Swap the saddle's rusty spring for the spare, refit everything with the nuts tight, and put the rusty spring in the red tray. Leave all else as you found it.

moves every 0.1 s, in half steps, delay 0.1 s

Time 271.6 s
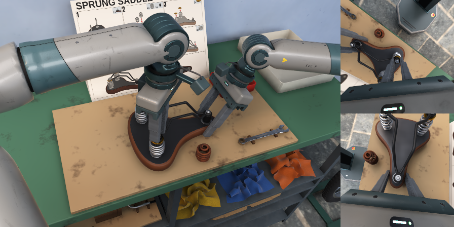C547 R535664388461590484462500593055e644600381 L502640359500600500469500405020e431575314

L498498498500366500500
L498498498500366500500
L500498498500366500500e511466491
L500498498500364500500
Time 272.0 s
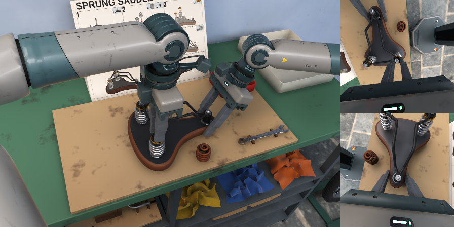C547 R535664388461591484462500593055e644600381 L502640359500600500555500417020e432568311

L500496498500364500500e515460489
L500498496500366500500
L500498498502366500500
L500498496502366500500e517460487
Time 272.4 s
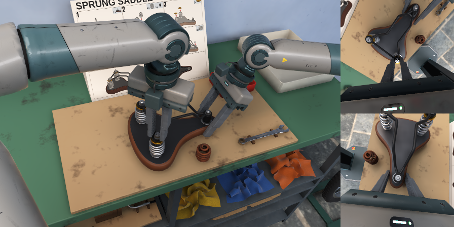C547 R535664388461591484462500593055e644600381 L502640359500600500598500482020e435561309

L498498498500366500500
L500498498500366500500e523456487
L498498498500366500500
L500498498500364500500e527452486
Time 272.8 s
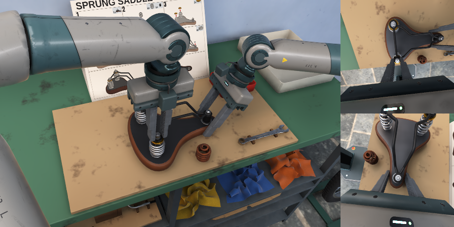C547 R535664388461591484462500593055e644600381 L502640359500600500586500550020e437555307

L500498496500364500500
L500496498502366500500
L498498498502366500500e535452484
L498498498502390500500
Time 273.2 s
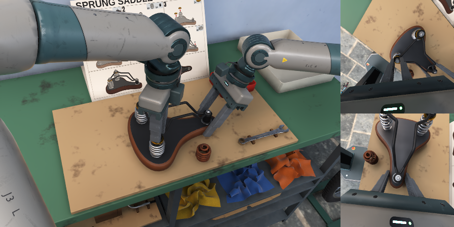C547 R535664388461591484462500593055e644600381 L503640359500600499523501597020e442547305

L498498498500432500500
hold
hold
L500498496502500500480
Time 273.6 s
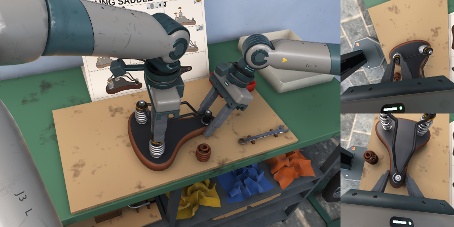C547 R535664388461591484462500593055e644600381 L502640359500600499474500597020e447541303

L500498496
hold
hold
L500498498500524500500
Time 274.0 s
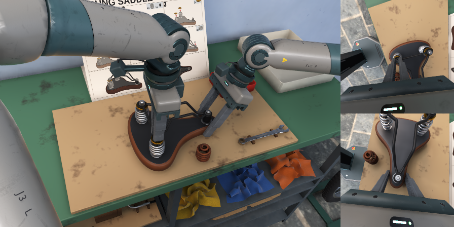C547 R535664388461591484462500593055e644600381 L502640359500600500474500597012e447541302

L500498498500566500500
L500498498500604500500e467544516
L498498498500626498500
L498498498500632500500e465554518
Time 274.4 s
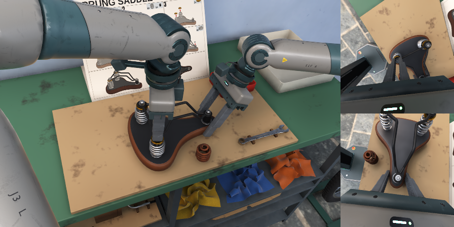C547 R535664388461591484462500593055e644600381 L503640359499600500505500600012e444545304

L498498496500634500500
L500498496500634500500e473552518
L498498496498634500500
L498498496498634500500e479548519
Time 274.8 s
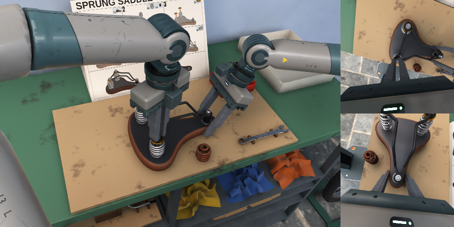C547 R535664388461591484462500593055e644600381 L503640359500600500575500566012e438553306

L498498496498634500500
L498498496500636500500e485546517
L498498496500636500500
L498498496500634500500e489542515
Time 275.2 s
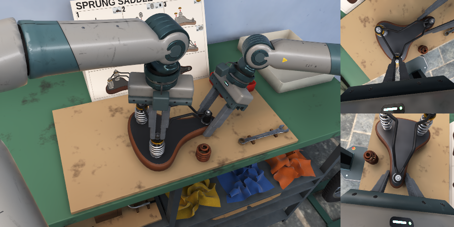C547 R535664388461590484462500593055e644600381 L503640359500600500600500492012e434561309

L498498496500634500500
L498498498500634500500
L498498498500634500500e493540514
L498498498500634500500
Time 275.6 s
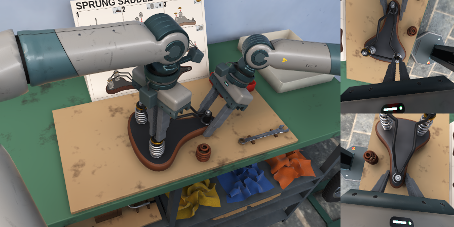C547 R535664388461590484462500593055e644600381 L503640359500600500563500422012e432569311

L498500498500634500500
L498500496500634500500e495536512
L498500498500634500500
L498500498500636500500
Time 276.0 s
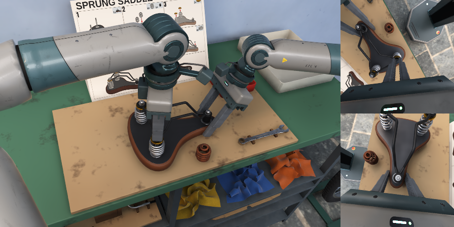C547 R535664388461590484462500593055e644600381 L503640359500600500488500401012e431575313

L498500498500636500500e499534512
L498500498500634500500
L500500498500634500500
L500500498500634500500e499532510
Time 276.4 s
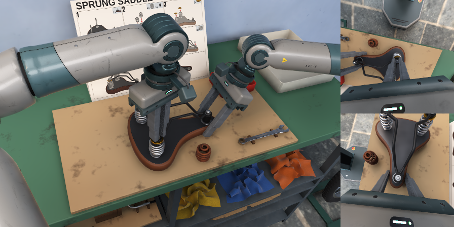C547 R535664388461590484463500593055e644600381 L502640359500600500420500440012e430580315

L500500498500636500500
L500500498500610500500
L500500498500568500500
hold
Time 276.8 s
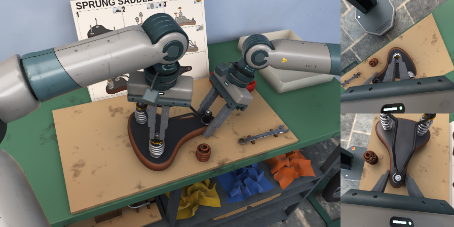C547 R535664388461590484463500593055e644600381 L502640359500600500401500513012e430585316

hold
hold
hold
L500500498500500500510
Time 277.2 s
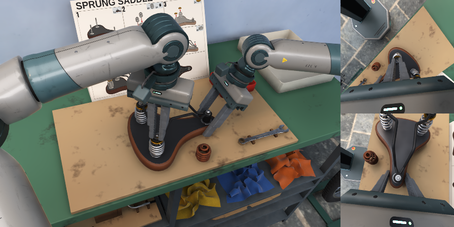C547 R535664388461590484463500593055e644600381 L502640359500600500403500526012e430586317

L500500498500500500508
hold
hold
L500496496502492500500
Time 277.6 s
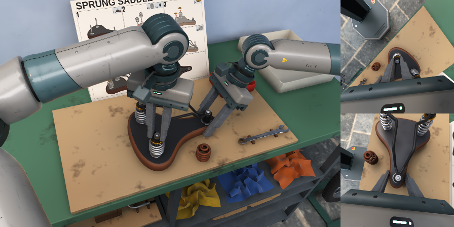C547 R535664388461590484463500593055e644600381 L502641359500600499403500526020e430586317

L500496496502456500500e498490496
L500498498500412500500
L500498498500382500500e502474494
L500498498500370500500
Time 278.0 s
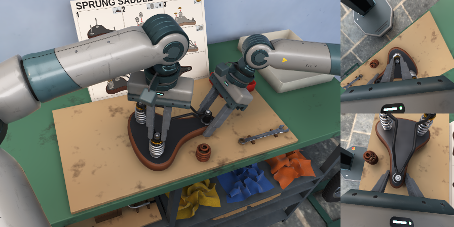C547 R535664388461590484463500593055e644600381 L502640359500600500400500504020e430585316

L498496496500366500500e501468490
L498498498500366500500
L498498498500366500500
L500498498502366500500e505470492
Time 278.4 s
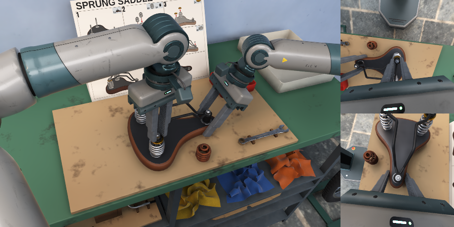C547 R535664388461590484463500593055e644600381 L502640359500600500427500432020e430579315

L500498498502364500500
L500496498500364500500e507464490
L500498496500364500500
L500498498500366500500
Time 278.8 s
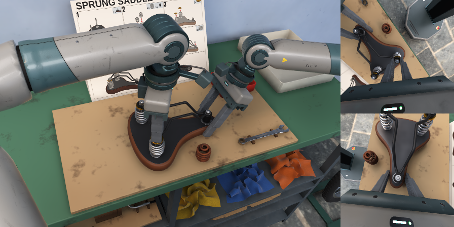C547 R535664388461590484463500593055e644600381 L502640359500600500499500400020e431574313

L500498498500366500500e509466491
L500496498500366500500
L500498498500366500500
L500498496500366500500e513464489
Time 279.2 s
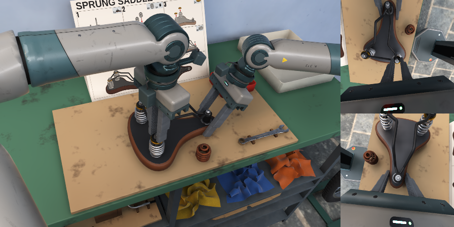C547 R535664388461590484463500593055e644600381 L502640359500600500571500430020e432567311

L498498496500366500500
L500496498500366500500
L500498498500366500500e517460489
L500498498500366500500
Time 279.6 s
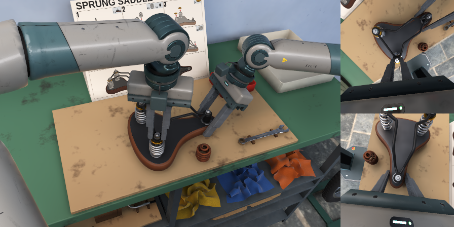C547 R535664388461591484463500593055e644600381 L502640359500600500600500502020e435561309

L500498496502364500500e523454485
L500498498502364500500
L498498498502366500500e527454486
L498498498500366500500
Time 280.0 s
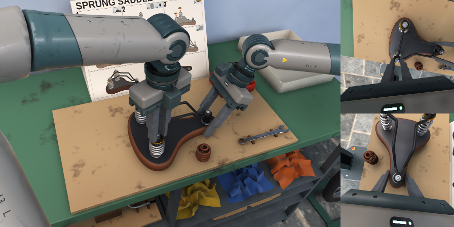C547 R535664388461591484463500593055e644600381 L503640359500600500567500574020e439553306

L498498498500366500500e533452486
L500498496500372500500
L500496498502410500500
hold
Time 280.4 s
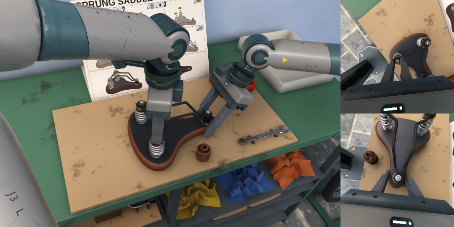C547 R535664388461591484463500593055e644600381 L502640359500600499494500600020e444544304

L498498498
L498498496500496498480
hold
L500498496500500500500
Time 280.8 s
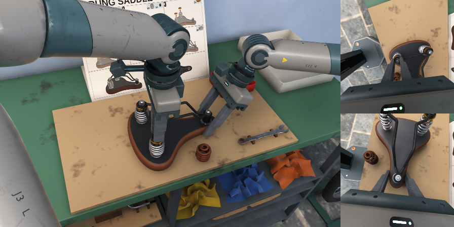C547 R535664388461591484462500593055e644600381 L502640359500600500474500597012e446542303

hold
L500498498500508500500
L500498498500544500500
L498498498500588500500e475536514
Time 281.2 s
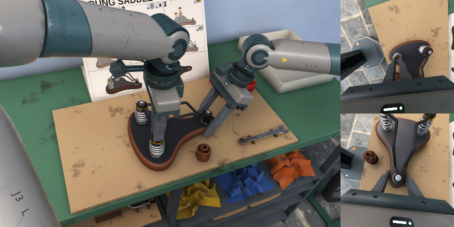C547 R535664388461590484462500593055e644600381 L502640359500600500475500597012e446542303

L498498498500620500500
L498498498500630500500
L498498498500632500500e469554520
L498500496500634500500
